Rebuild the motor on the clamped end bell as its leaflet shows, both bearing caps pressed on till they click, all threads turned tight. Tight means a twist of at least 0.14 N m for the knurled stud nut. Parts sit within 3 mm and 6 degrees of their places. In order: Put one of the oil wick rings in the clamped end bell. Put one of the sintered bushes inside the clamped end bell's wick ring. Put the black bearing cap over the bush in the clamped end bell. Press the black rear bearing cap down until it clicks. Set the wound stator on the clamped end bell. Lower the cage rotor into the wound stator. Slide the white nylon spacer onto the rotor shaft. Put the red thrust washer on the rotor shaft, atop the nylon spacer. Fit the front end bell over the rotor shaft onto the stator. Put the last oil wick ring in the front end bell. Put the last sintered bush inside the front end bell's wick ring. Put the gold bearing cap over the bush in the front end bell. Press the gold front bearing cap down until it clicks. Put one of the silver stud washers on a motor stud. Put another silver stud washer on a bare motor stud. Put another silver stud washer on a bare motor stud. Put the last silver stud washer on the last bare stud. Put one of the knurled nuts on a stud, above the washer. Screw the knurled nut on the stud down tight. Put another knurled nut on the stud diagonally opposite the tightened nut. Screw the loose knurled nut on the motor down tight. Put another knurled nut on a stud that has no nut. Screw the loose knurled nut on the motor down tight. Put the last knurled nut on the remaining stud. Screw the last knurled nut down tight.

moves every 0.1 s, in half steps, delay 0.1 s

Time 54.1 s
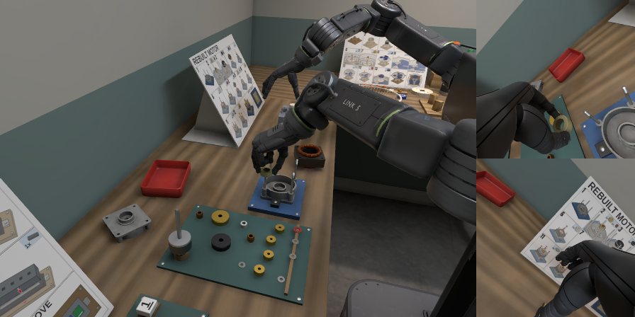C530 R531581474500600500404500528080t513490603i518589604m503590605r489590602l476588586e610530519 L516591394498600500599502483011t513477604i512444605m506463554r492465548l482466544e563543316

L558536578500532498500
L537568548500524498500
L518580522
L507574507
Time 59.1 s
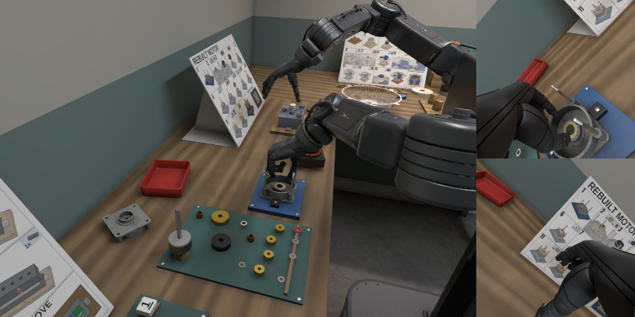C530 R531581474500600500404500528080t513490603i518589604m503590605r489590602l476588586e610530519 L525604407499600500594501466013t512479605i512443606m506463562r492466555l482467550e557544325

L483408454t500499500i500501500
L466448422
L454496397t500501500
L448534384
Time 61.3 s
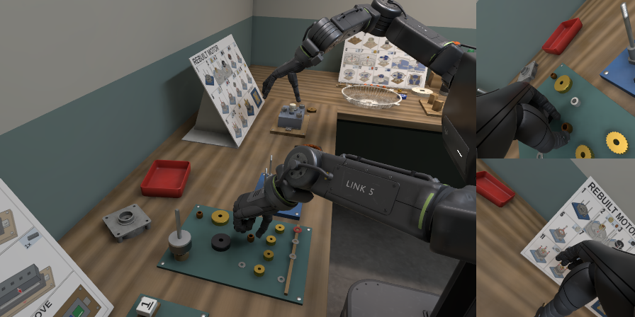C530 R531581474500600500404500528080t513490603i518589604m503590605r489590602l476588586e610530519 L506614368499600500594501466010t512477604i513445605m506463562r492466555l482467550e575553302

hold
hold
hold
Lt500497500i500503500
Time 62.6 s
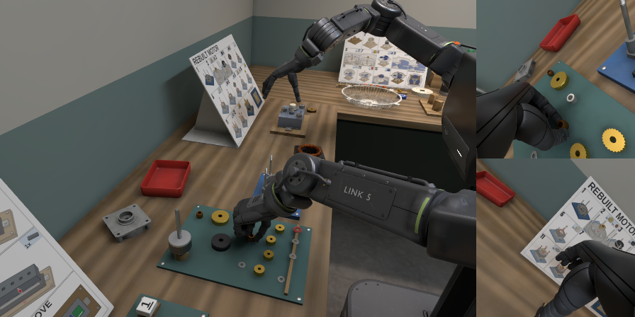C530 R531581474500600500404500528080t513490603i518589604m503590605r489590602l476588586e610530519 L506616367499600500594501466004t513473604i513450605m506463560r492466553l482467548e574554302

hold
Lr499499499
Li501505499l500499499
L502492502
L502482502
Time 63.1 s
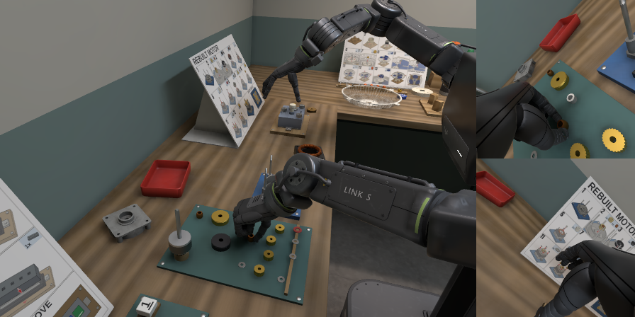C530 R531581474500600500404500528080t513490603i518589604m503590605r489590602l476588586e610530519 L506616367499600500594501466004t513473604i513449605m506463557r492466551l482467546e574554302

L505466507
L509452513
L517438530
L529426555
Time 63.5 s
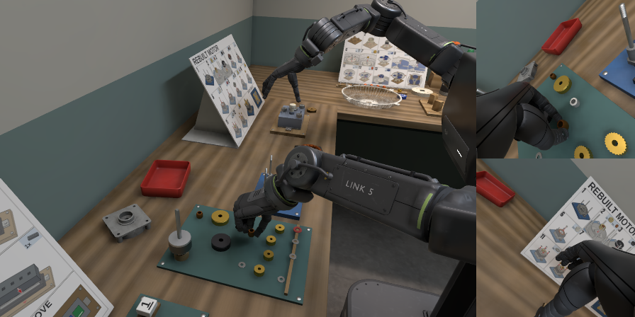C530 R531581474500600500404500528080t513490603i518589604m503590605r489590602l476588586e610530519 L507612368499600500594501466004t513473604i513449605m506463557r491466551l482466546e575553302

L540426581e473464529
L550432600e461456546
L557442612e454452558
L558448617e449454569
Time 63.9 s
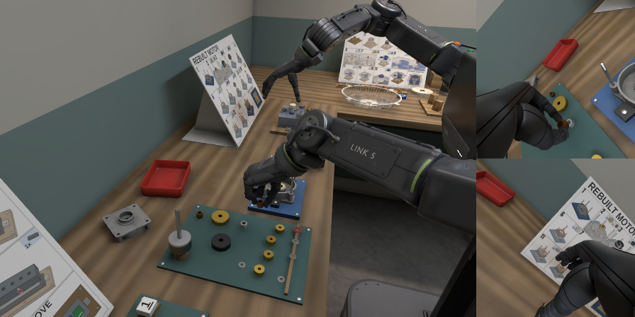C530 R531581474500600500404500528080t513490603i518589604m503590605r489590602l476588586e610530519 L512600379499600500594501466004t512473604i513449605m506463557r491466551l482466546e571548306

L560460619t501494499e448456577
L558476619t501494498i500506498r500499499e447460585
L550508598t501493498i501507498m500500499l500500499
L532544564r500499498
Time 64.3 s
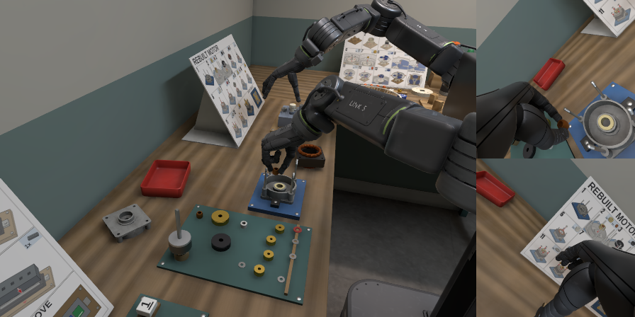C530 R531581474500600500404500528080t513490603i518589604m503590605r489590602l476588586e610530519 L521594399499600499594501466004t513473604i513449605m506463557r491465551l482466546e563540317

L517568530
L507570509m500500499
L504556500t501495499i501505499
L504540498t501496499m499500500r500500501
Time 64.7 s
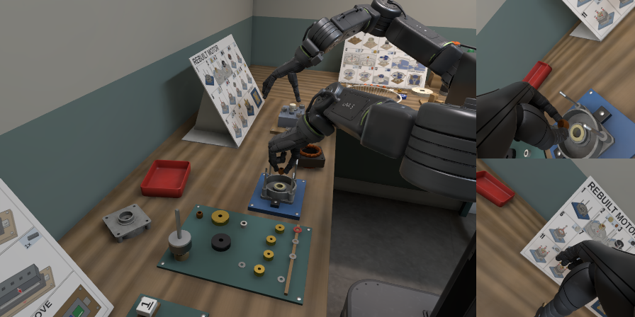C530 R531581474500600500404500528080t513490603i518589604m503590605r489590602l476588586e610530519 L525602407499600499594501466003t513472604i513450605m506463556r491465549l482466545e558542325

L502526498i500505499m500500501l501500501
hold
hold
hold
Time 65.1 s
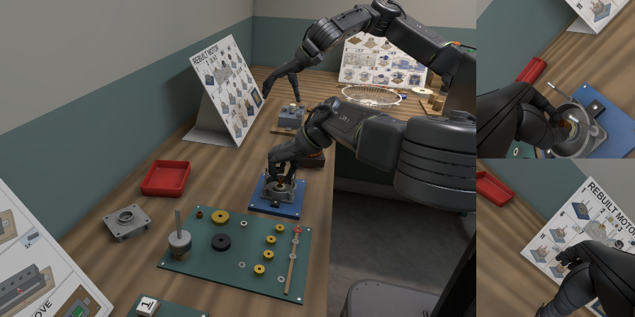C530 R531581474500600500404500528080t513490603i518589604m503590605r489590602l476588586e610530519 L525608407499600500594501466004t513473604i513449606m506463556r492465550l482466546e557545325

L502500500
hold
L502500500502500502500
L502504496505500515500
L505508494509500525500
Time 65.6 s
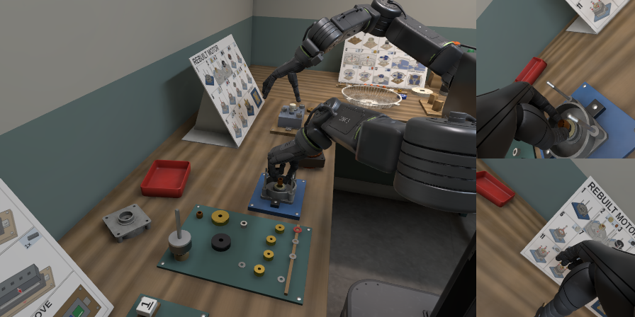C530 R531581474500600500404500528080t513490603i518589604m503590605r489590602l476588586e610530519 L525608407497600501594503466004t513473604i513450606m506463556r492465550l482466546e557546325

L505508494511500527500e506516483
L506506497510500521500
L506504499505500513500
hold
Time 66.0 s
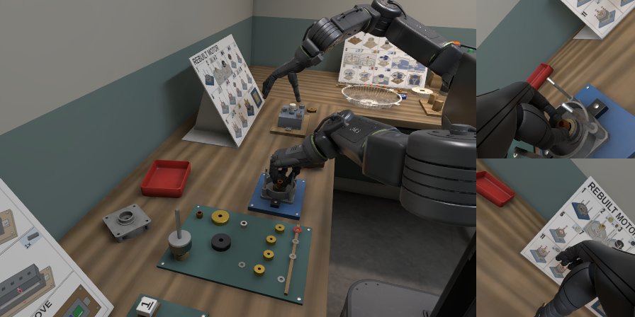C530 R531581474500600500404500528080t513490603i518589604m503590605r489590602l476588586e610530519 L525609406485599506593516466004t513473604i513450606m506463556r492465550l482466546e558548323

L504502498
L504500498498500496500
L502500500495500487500
L498500502492500481500t499496499i501505498m499500501r500501501
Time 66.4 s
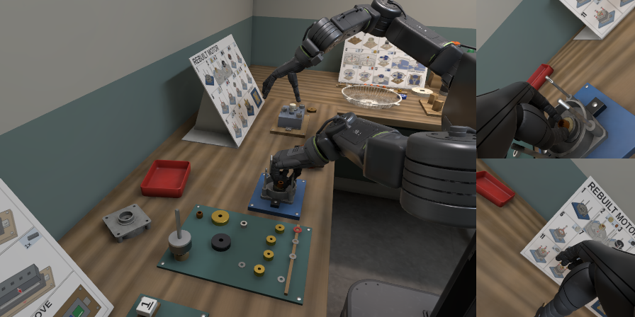C530 R531581474500600500404500528080t513490603i518589604m503590605r489590602l476588586e610530519 L525610406485599505593516466004t513473604i513450606m506463556r492465550l482466546e558548322

L496502502490500477500
L496500504492500477500
L498500502
hold
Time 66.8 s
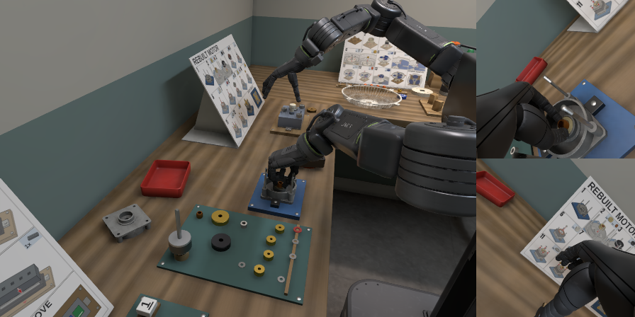C530 R531581474500600500404500528080t513490603i518589604m503590605r489590602l476588586e610530519 L525610406497600501594503466004t513473604i513450605m505463557r492466551l482466546e557546324

hold
hold
hold
Lt500498499i500502499
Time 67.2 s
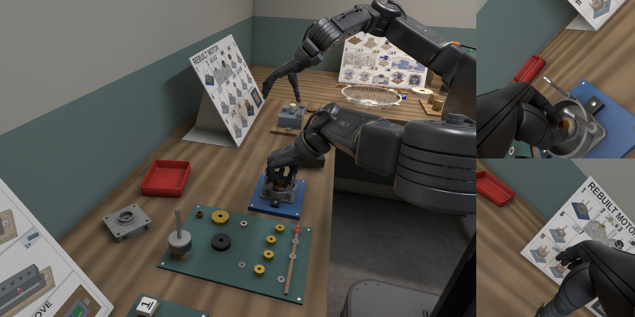C530 R531581474500600500404500528080t513490603i518589604m503590605r489590602l476588586e610530519 L525610406499600500594501466004t512473604i513450605m505463557r492466551l482466546e557546325

Lt501500500i500501500
Lt500501500i500499500
Lt500502500i500498500
Lt500502500i500497500
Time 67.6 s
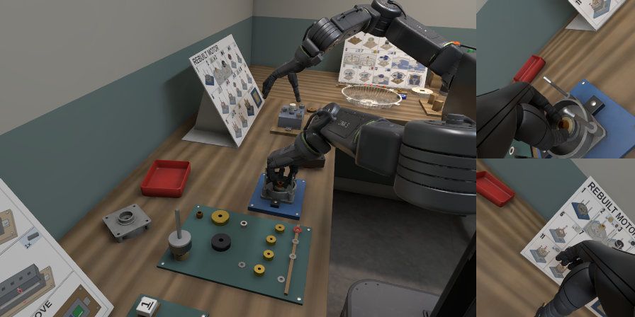C530 R531581474500600500404500528080t513490603i518589604m503590605r489590602l476588586e610530519 L525610406499600500594501466006t513474604i513449605m505463557r492466551l482466546e557546325

Lt500502500
Li500497500m500500501r500500501l500500501
Lm500501503r500500502
Li499498500r500501503l500500502
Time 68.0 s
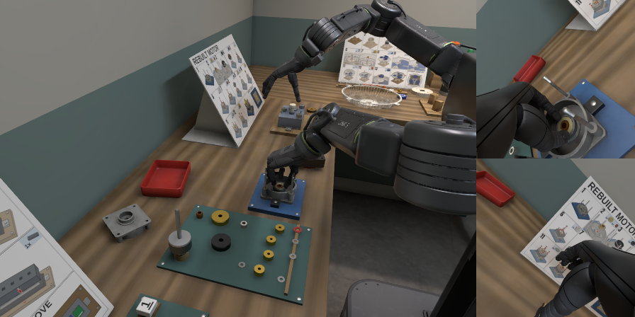C530 R531581474500600500404500528080t513490603i518589604m503590605r489590602l476588586e610530519 L525610406499600500594501466009t512476604i513446605m505463558r492466552l482466546e557546325

Lm500501503
Lm500500502r500500502
Lr500500502l500500501
Lm500499501
hold
L500496500l500501501
L500486500
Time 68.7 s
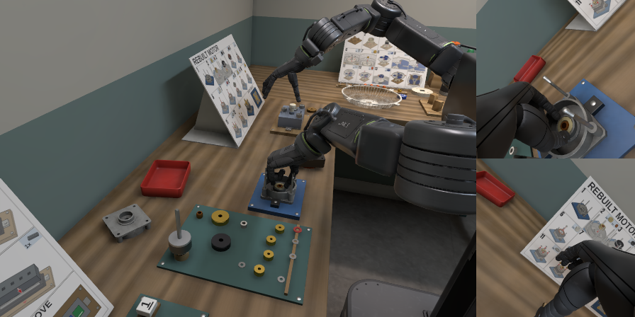C530 R531581474500600500404500528080t513490603i518589604m503590605r489590602l476588586e610530519 L525610406499600500594501466010t512476604i513444605m505464562r492467555l482466549e557546325

L502470500
L502450500r500499500
L500432498500500498500e510466497
L495408489e519454488
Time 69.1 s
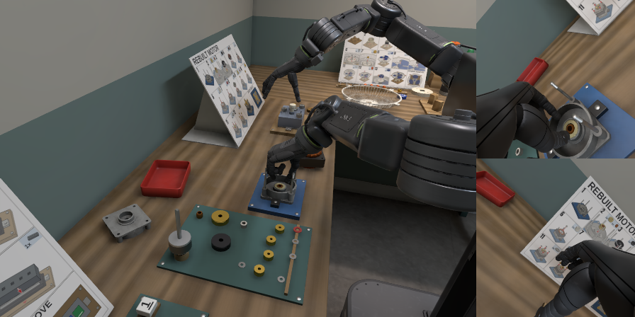C530 R531581474500600500404500528080t513490603i518589604m503590605r489590602l476588586e610530519 L525605406499600500594501466010t512477604i513444605m505463562r492466556l482467549e558544325

L484396476t500503500i500498500
L463420450t500509500i500492500
L442458424t500512500i500489500
L427504406r500501500
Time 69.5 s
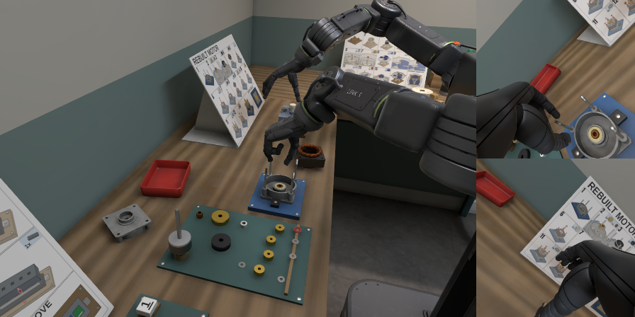C530 R531581474500600500404500528080t513490603i518589604m503590605r489590602l476588586e610530519 L521591401499600500594501466017t512481605i513440605m505463562r492466555l482467549e562538321

L422532399
L422548398i500498500e524534458
L422552397
L422552397
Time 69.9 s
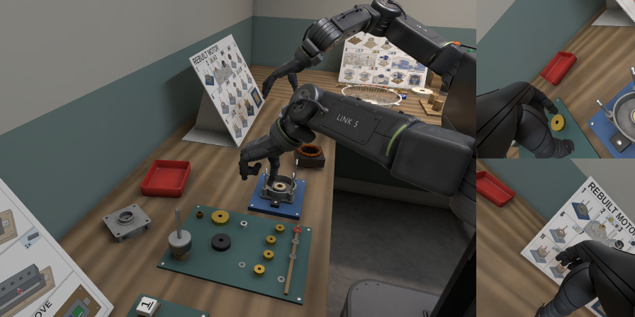C530 R530581474500600500404500528080t513490603i518589604m503590605r489590602l476588586e610530519 L508596385500600500594500465028t512489604i513433605m505463562r492467556l482467549e567544312

L424554402
L435550413
L447546430
L465540452
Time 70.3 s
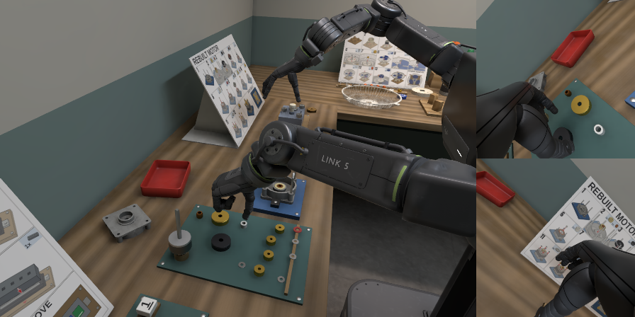C530 R530581474500600500404500528080t513490603i518589604m503590605r489590602l476588586e610530519 L494606368500600500594500465028t512489604i513433605m505463562r492467556l482467549e569550307

L479534470
L489522485
hold
hold
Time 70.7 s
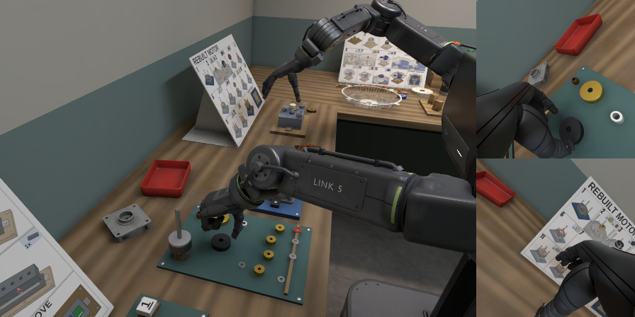C530 R531581474500600500404500528080t513490603i518589604m503590605r489590602l476588586e610530519 L491610364500600500594500465028t512489604i513433605m505463562r492467556l482467549e569551307

hold
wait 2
L504508502
L504516502
L504524502
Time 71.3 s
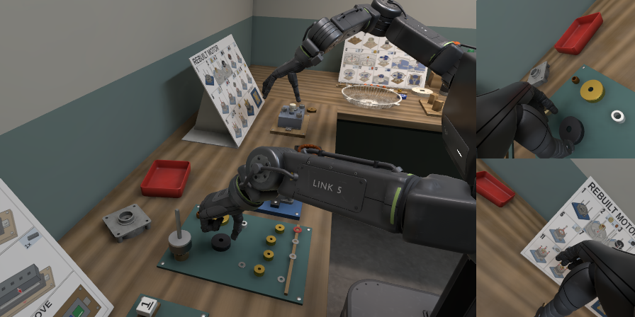C530 R531581474500600500404500528080t513490603i518589604m503590605r489590602l476588586e610530519 L491611364500600500594500466028t512489604i513433605m505463562r492467556l482467549e569552307

L504526500
L502524500
L502518500e493500507
hold
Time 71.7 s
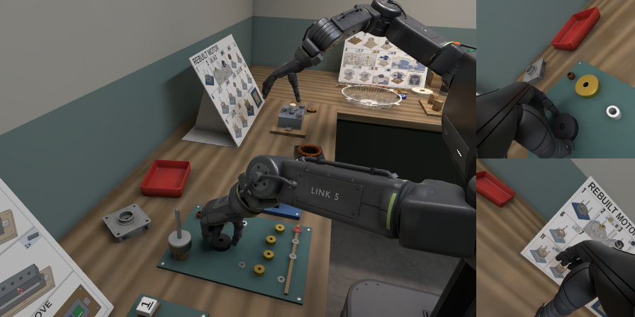C530 R531581474500600500404500528080t513490603i518589604m503590605r489590602l476588586e610530519 L491615364500600500594500465028t512489604i513433605m505463562r492467556l482467549e568553308

hold
hold
Lt500496500i500503500
Lt500494500i500505500
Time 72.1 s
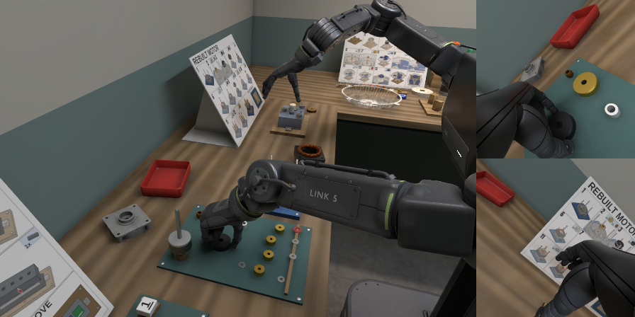C530 R531581474500600500404500528080t513490603i518589604m503590605r489590602l476588586e610530519 L491616364500600500594500466028t512489604i513433605m505463562r492467556l482467549e568553308

Li500505500
Lt500495500i500505500
Lt500499500i500503500
Lt501494499i501507499m500500499r500499499
Lt501489498i501512498m500500497r500500497l501500498
Lt501488497i501512497
Lt501487497i501513497m500500497
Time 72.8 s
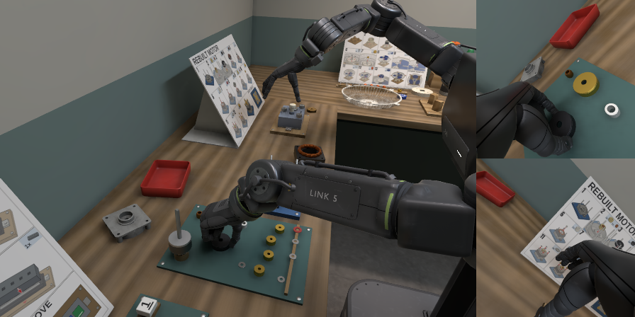C530 R531581474500600500404500528080t513490603i518589604m503590605r489590602l476588586e610530519 L491616364500600500594500466021t513484604i513437606m505463560r492466554l482467549e568553308

Lm500500497r500500498l501500498
Lr500500498
Lm500500497r500500498l500500498
hold
Lm500500498r500500498l500500498
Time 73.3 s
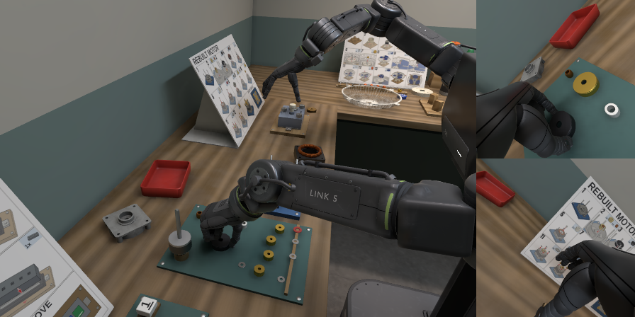C530 R531581474500600500404500528080t513490603i518589604m503590605r489590602l476588586e610530519 L491616364500600500594500466021t513484604i512438605m505463556r492467551l483467546e568553308

Lt500487498m500500498r500500498
L504492502
L506482505
L511468511m500499499r500499499l500499499
L520458520
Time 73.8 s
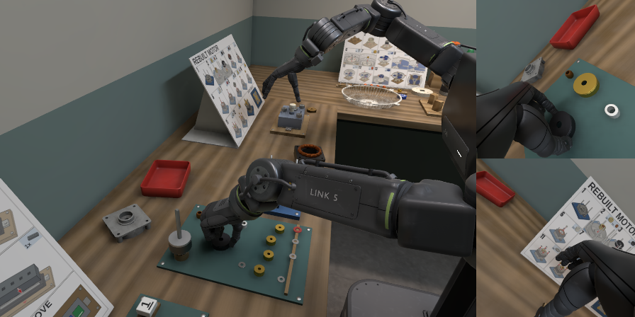C530 R531581474500600500404500528080t513490603i518589604m503590605r489590602l476588586e610530519 L491615365500600500594500466021t512484604i512438605m505463554r492467549l482467544e568552308

L534446540
L552434564
L566428583r499499499l500499499
L577426594e485462525
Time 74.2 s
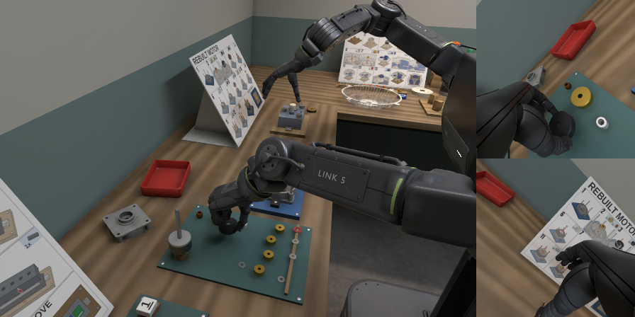C530 R531581474500600500404500528080t513490603i518589604m503590605r489590602l476588586e610530519 L497606372499600500594501466021t512484604i512438605m505462553r492466548l482466543e569549308

L580428599
L584430601
L584432603
L586434603r500499499e472450555
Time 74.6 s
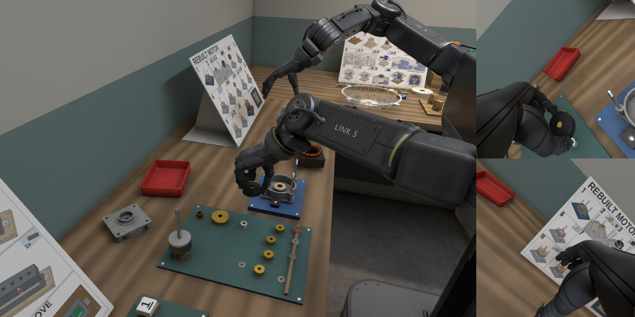C530 R531581474500600500404500528080t513490603i518589604m503590605r489590602l476588586e610530519 L508596386499600500594501466021t512484604i512438605m505462553r491465547l482465543e567544311

L580458599500502498500e470456561
L573500588e467472563
L556544566
L534578540
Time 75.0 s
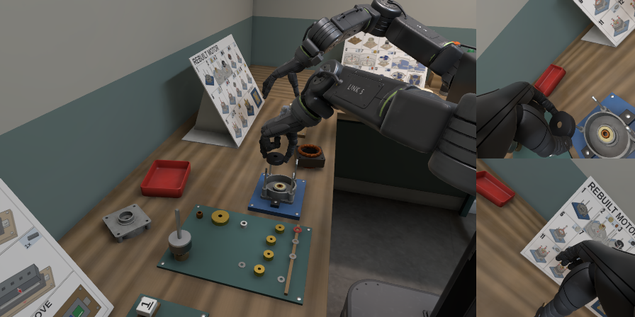C530 R531581474500600500404500528080t513490603i518589604m503590605r489590602l476588586e610530519 L522590403499600500594500465021t512484604i512438605m505462553r491464547l482465542e561537322

L516588516
L506580505
L504560500
L502544500
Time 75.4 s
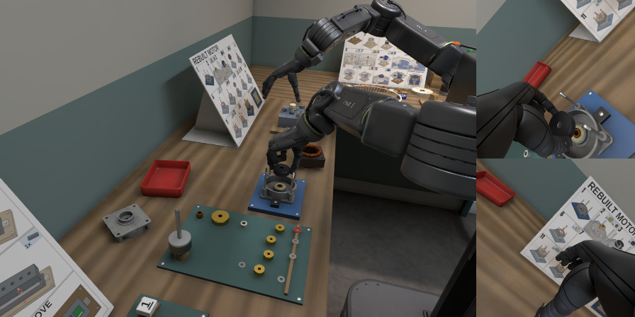C530 R530581474500600500404500528080t513490603i518589604m503590605r489590602l476588586e610530519 L525603407500600500594500465021t512484604i512438605m505462553r491464547l482465542e558543325

L502528498
L502514498
hold
hold
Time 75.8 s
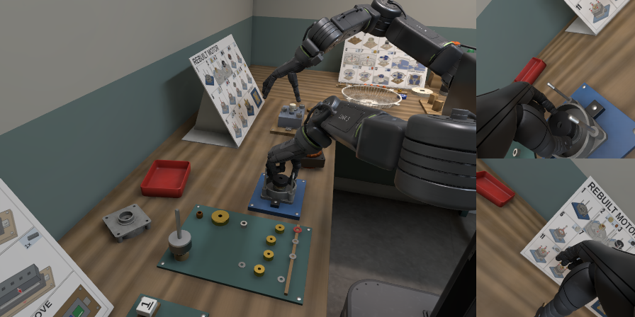C530 R531581474500600500404500528080t513490603i518589604m503590605r489590602l476588586e610530519 L525608407500600500594500465021t512484604i512438605m505462553r491464547l482465542e557545325

hold
L504504498503500512500e500502498
L508510499506500521500
L508512499508500521500
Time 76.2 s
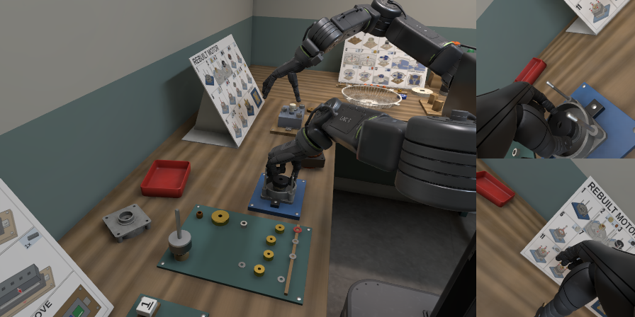C530 R531581474500600500404500528080t513490603i518589604m503590605r489590602l476588586e610530519 L525608407497600501594503465021t512484604i512438605m505462553r491464547l482465542e557545325

L506510499
L502506500
L500504500
L498502502498500498500
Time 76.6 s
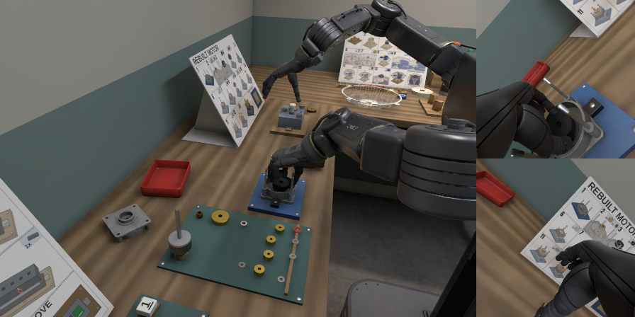C530 R531581474500600500404500528080t513490603i518589604m503590605r489590602l476588586e610530519 L525610407490599504593511465021t512484604i512438605m505462553r491464547l482465542e557547324

L498502502498500496500
L498502502495500489500
L498502502493500485500
L498502500495500485500
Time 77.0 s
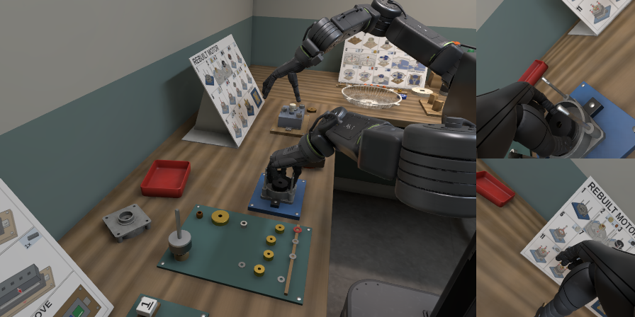C530 R531581474500600500404500528080t513490603i518589604m503590605r489590602l476588586e610530519 L525611407493600502593507465021t512484604i512438605m505462553r491464547l482465542e557547324

L500502500497500490500
L502502500499500494500
hold
hold
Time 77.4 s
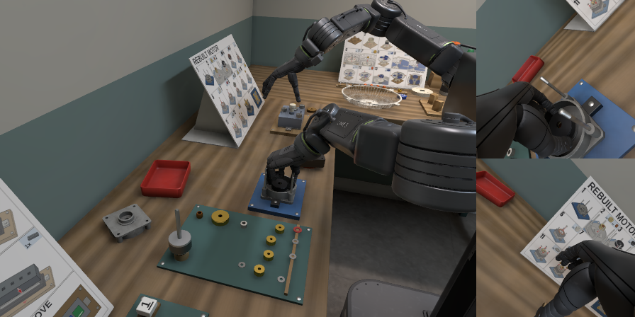C530 R531581474500600500404500528080t513490603i518589604m503590605r489590602l476588586e610530519 L525611407499600500594501465021t512484604i512438605m505462553r491464547l482465542e557546326

hold
Lt501490498i501509498
Lt500497500i500503500
Lt500501500i500499500
Li500499500
Lt500502500i500498500
Lt500502500i500498500
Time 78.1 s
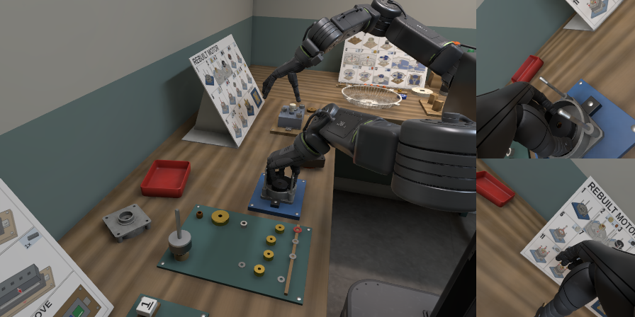C530 R531581474500600500404500528080t513490603i518589604m503590605r489590602l476588586e610530519 L525611407500600500594500465024t512485605i512436605m505462553r491464547l482465542e557546326

Lt500503500i500498500
Lm500501502r500500501l500500501
L502496498m500500505r500501505l500501502
L502488498t501500500m500500505r500501504l500502505
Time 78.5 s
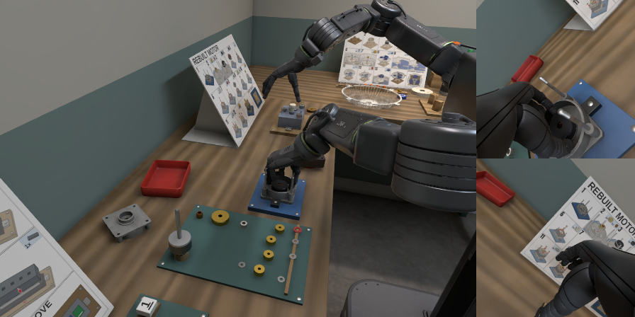C530 R531581474500600500404500528080t513490603i518589604m503590605r489590602l476588586e610530519 L525611407500600500594500465027t512488605i512434605m505463554r491464547l482465543e557546326

L502478498t501496500i501503500m500500508r500501508l501502507
L502480500t501494500i501505500r500501505
L502486500
Lt500495500i500505500m500500501
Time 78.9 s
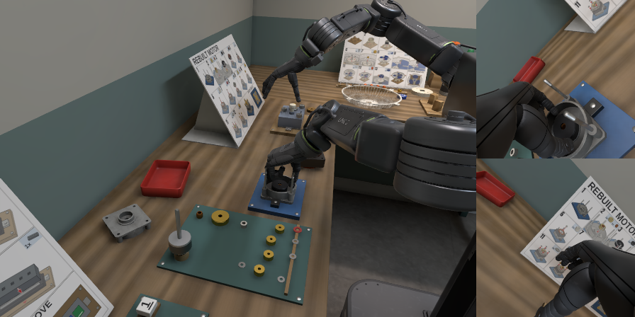C530 R531581474500600500404500528080t513490603i518589604m503590605r489590602l476588586e610530519 L525609407500600500594500465022t513484605i513437605m505463562r492466555l482467550e557545325

Lt500496500i500504500
Lt500496500i500504500
hold
Lt500493499i500507499m500500498r500500499l500500499
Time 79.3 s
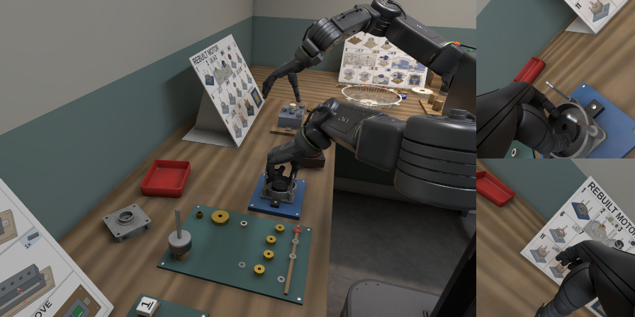C530 R531581474500600500404500528080t513490603i518589604m503590605r489590602l476588586e610530519 L525608407500600500594500465015t513480605i513441605m505463562r492466555l482467550e557545325

Lt500499500i500501500m500501500r500500501l500499500
Lt500495499i500505499m500500499r500500499l500500499
Lt500499500i500500501m500500501r500500501l500500501
Lt500499500i500501500
Lt500495499i500504499m500500499r500500499l500500499
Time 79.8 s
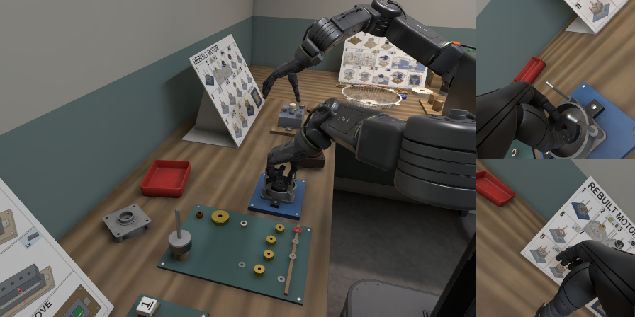C530 R531581474500600500404500528080t513490603i518589604m503590605r489590602l476588586e610530519 L525608407500600500594500465008t513475604i513446605m505464562r492466555l482467550e557545325

Lt499500500i500501500m500500501r500499500l501500500
Lt500497499i500504499m500500499r500500499l500500499
Lt500501501i500499501m500500501r500500501l500500501
Lt500499500i500501500
Lt501495499i501505499m500500499r500500499l500500499
Lt500499500i500501500m500500501r500500501l501500500
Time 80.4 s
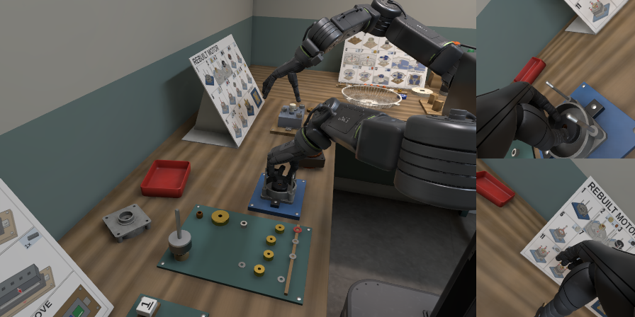C530 R531581474500600500404500528080t513490603i518589604m503590605r489590602l476588586e610530519 L525608407500600500594500465003t513472604i513449605m505464562r492466555l482467550e557545325

L502502500t500496499i500504499m500500499r500500499l500500499
L502506500t499503501i499497501m500500501r500500501l500500501
L502510500
L502510500
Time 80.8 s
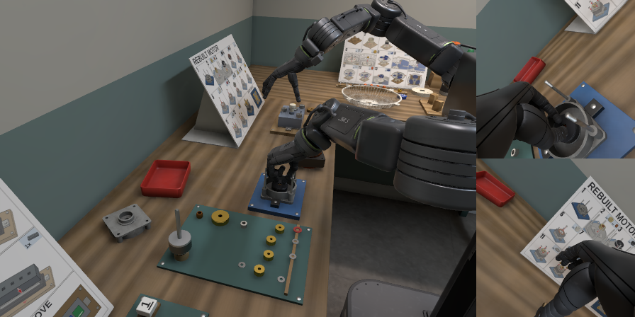C530 R531581474500600500404500528080t513490603i518589604m503590605r489590602l476588586e610530519 L525609407500600500594500465001t513471604i513450605m505464562r492466555l482467550e557545325

L502508498
L502510498
L502512498t500502501i500498501e497500506
L502514498i500497501
